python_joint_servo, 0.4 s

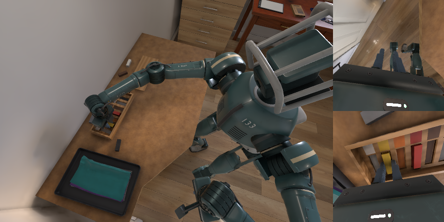R joints 85 20 -83 40 -97 90 -122, 634 -236 27, -1 -1 -100, -62 -79 1, 18. L joints 115 58 -94 121 -69 98 -126, 360 222 181, 0 0 -100, -18 -98 0, 24. Torso joints 291. Base. Camera 491 174 808, -20 -44 -88, -94 33 5
right.servo_j([1.478, 0.354, -1.453, 0.705, -1.696, 1.569, -2.129])
right.gripper.move(0.018)
left.servo_j([2.011, 1.010, -1.644, 2.116, -1.212, 1.707, -2.197])
left.gripper.move(0.024)
torso.move(0.291)
base.move(0.000, 0.000, 0.000)

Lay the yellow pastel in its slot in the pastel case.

right.gripper.move(0.033)
